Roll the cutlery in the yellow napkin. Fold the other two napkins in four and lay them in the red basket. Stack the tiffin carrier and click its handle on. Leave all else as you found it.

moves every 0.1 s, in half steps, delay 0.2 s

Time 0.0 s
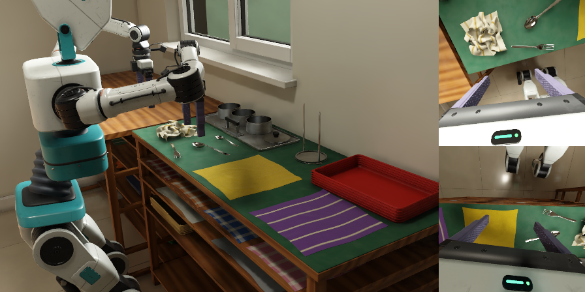C521 R471637647500600500463500593128e472580573 L422632721500600500537500407128e355550753

hold
B500500497
B500500490
B500500481
B500500471
R500500498 B500500462
L502500498 B500500454
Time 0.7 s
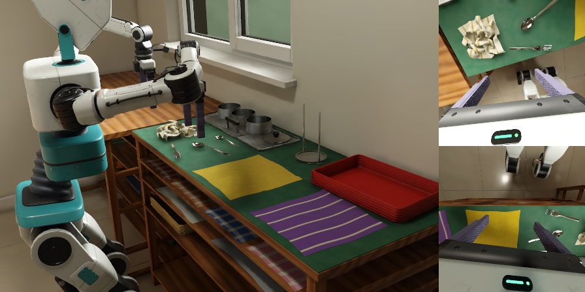C521 R471637643500600500467500594128e471580570 L426632719500600500533500406128e359550754

R500500498 B500500446
B500500439
B500500434
B500500429
B500500425
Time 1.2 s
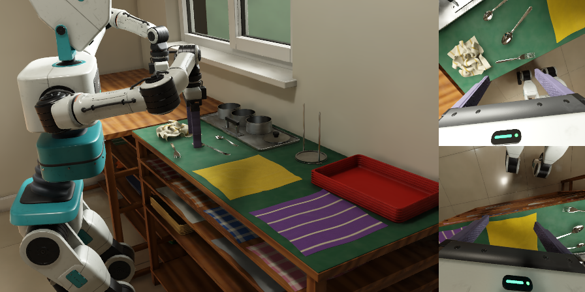C521 R472637620500600500487500599128e458580550 L443632704500600500514500401128e383550752

B500500422
L500500498 B500500421
B500500421
B500500422
B500500424
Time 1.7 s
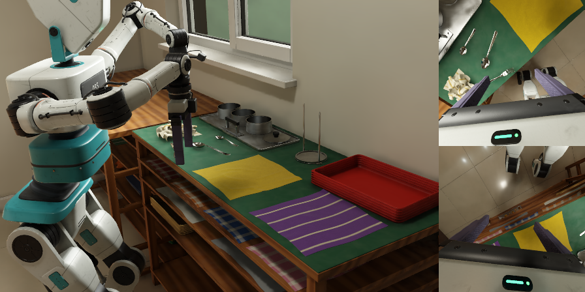C521 R465637589500600500516500599128e431580526 L461632677500600500484500401128e418550740

B500500427
B500500432
L500500502 B500500438
B500500444
B500500451
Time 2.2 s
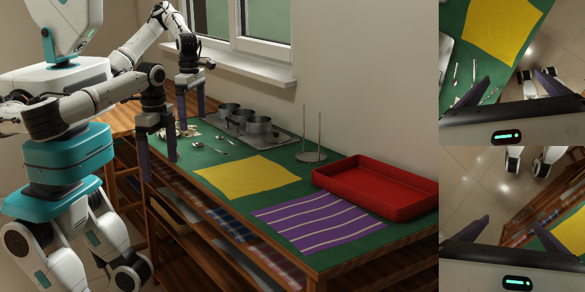C521 R450637562500600500543500590128e399580511 L471632648500600500457500410128e447550720

B500500459
B500500468
L500500502 B500500477
B500500486
R502500502 B502500495
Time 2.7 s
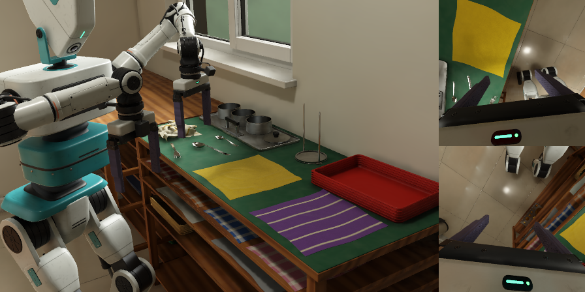C521 R438637549500600500557500582128e377580506 L472632630500600500443500418128e462550704

B509500500
L502500500 B522500501
B536500500
B548500500
B555500500
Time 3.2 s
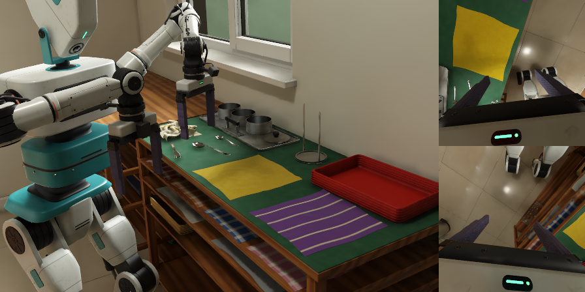C521 R441637544500600500558500581128e378580503 L477632625500600500442500418128e467550699

B559500500
B559500500
B556500500
B550500500
B540500500
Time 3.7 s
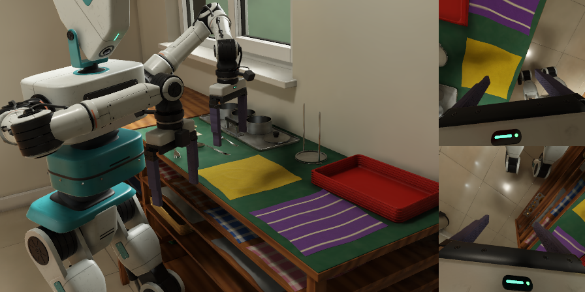C521 R467637526500600500558500581128e403580486 L503632607500600500442500418128e491550682

B527500500
B513500500
B503500502
B499500509
B499500518
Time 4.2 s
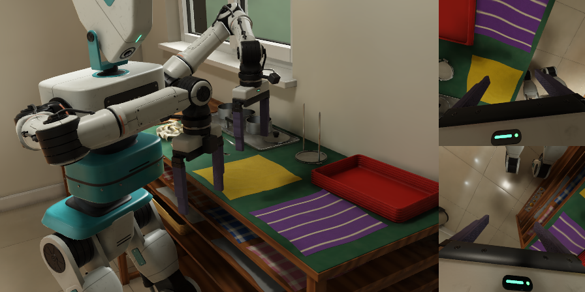C521 R481638516500600500558500581128e419580475 L516632597500600500442500418128e507550671

B500500527
R502500500 B501500535
L500500502 B501500543
B500500550
L500500502 B500500557
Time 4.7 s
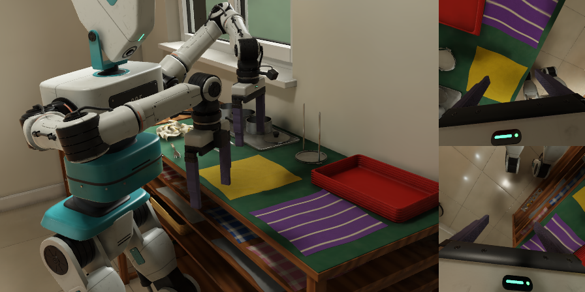C521 R488637524500600500550500587128e428580476 L515632608500600500450500413128e501550679

L500500502 B500500563
R502500502 B500500569
B500500573
B500500576
B500500578
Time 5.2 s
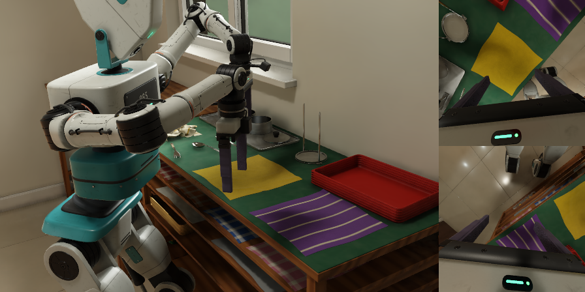C521 R503637546500600500528500596128e455580485 L510632634500600500472500404128e480551699

B500500580
B500500580
B500500580
B500500578
B500500575
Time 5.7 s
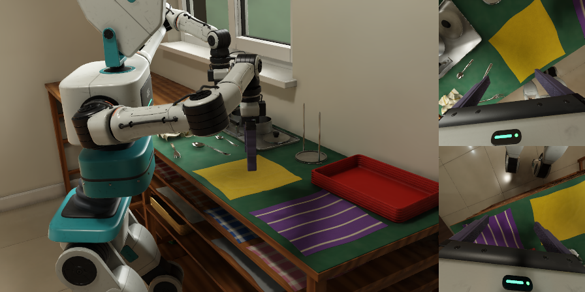C521 R514637578500600500498500600128e487580505 L494632664500600500503500400128e446551716

B500500572
B500500568
B500500562
R500500498 B500500556
B500500549
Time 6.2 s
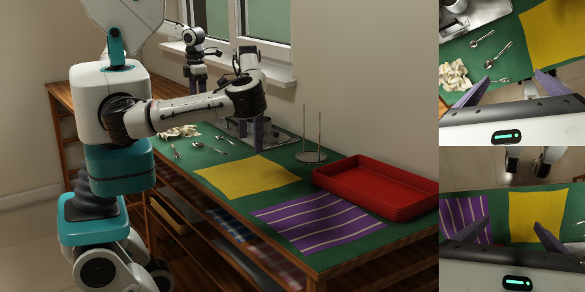C521 R515637609500600500470500595128e510580532 L472632686500600500530500405128e411551723

B500500542
B500500534
B500500526
R500500498 B500500517
L502500498 B500500508
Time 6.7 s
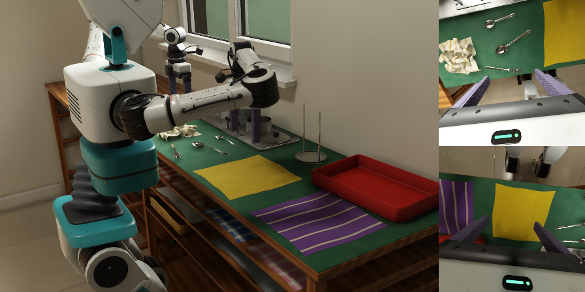C521 R512637626500600500455500589128e520580551 L457632696500600500545500411128e388551722

hold
hold
hold
R500500500
hold
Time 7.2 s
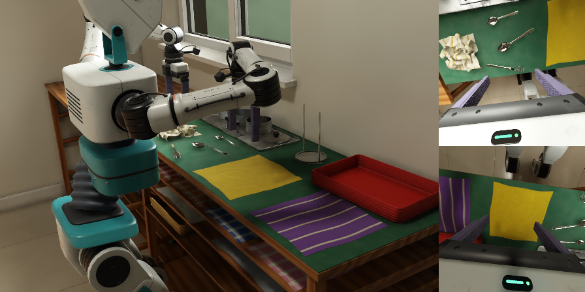C521 R511637629500600500453500588128e521580555 L455632697500600500547500412128e385550721

hold
hold
L500500502
L496498507
L493498515502500498500
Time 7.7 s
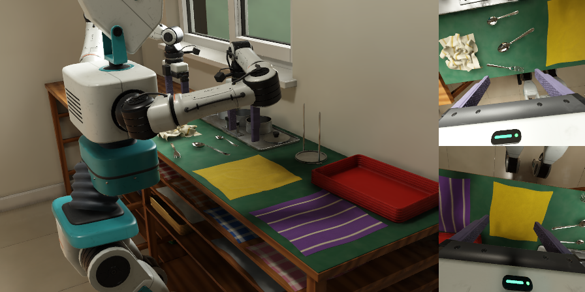C521 R511637629500600500453500588128e521580555 L455632697500600500547500412128e385550721

L491498523e480498498
L488496528502502498500e477496495
L483496531502502498500e470500497
L478496534502502498500e466504498
L475498537503502497500e460506495
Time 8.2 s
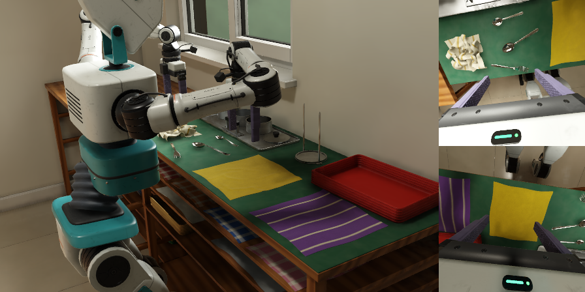C521 R511637629500600500453500588128e521580555 L452632702501600502547501412128e381551721

L472498541503502497500e458510495
L470500540502504498500e455514498
L468504540502506498500e455518498
L465508535500508498500e453522498
L464510531498510498500e451526497
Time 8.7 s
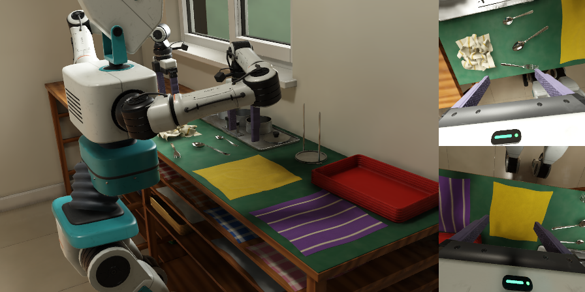C521 R511637629500600500453500588128e521580555 L445631713504600503544501410128e369554720

L467514527499512496500e453532498
L470520522499514496500e455538500
L472524514497516497500e463542502
L475528509495520497500e469546503
L483532502493524496500e472546504
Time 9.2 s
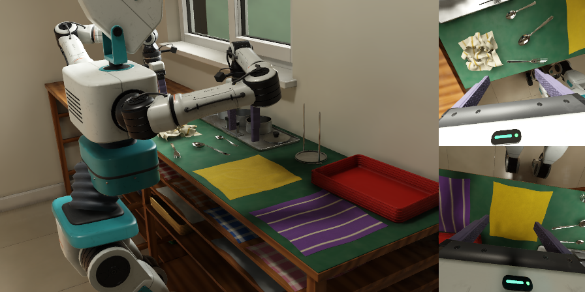C521 R511637629500600500453500588128e521580555 L436635720509600500533497406128e356563720

L489534493493528494500e482550506
L497534487495530495500e487560511
L502534480495534495500e497558514
L508536475495538495500e507552514
L514534472497540495500e513554517
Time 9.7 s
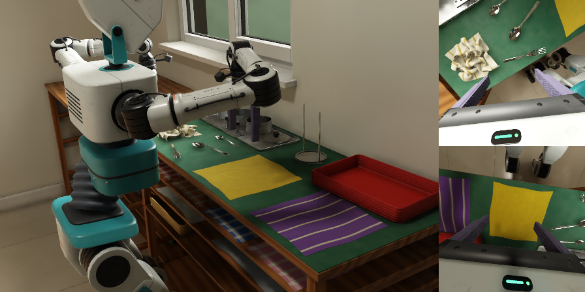C521 R511637629500600500453500588128e521580555 L433644719513599491507490401128e349577722

L519530469497542493500e518552518
L522528468499544494500e527540516
L522526468501546494500e533532518
L522522468503546497500e533532518
Re498498500 L523518470505546497500e537524517
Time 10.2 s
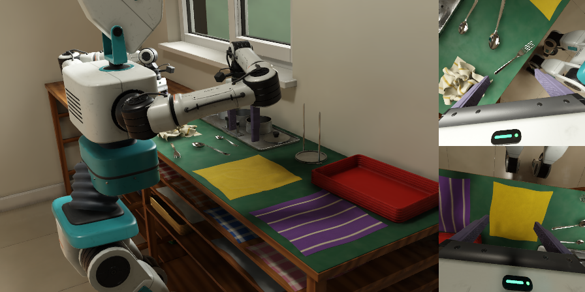C521 R511637629500600500453500588128e521580555 L437653711513598483466488407128e353591726

Re498498500 L523514472507546495500e540514515
L522510476509544496500e541506517
L517510481508542500500e538504515
L514510485508540500500e538498513
L511508488510538500500e535494510
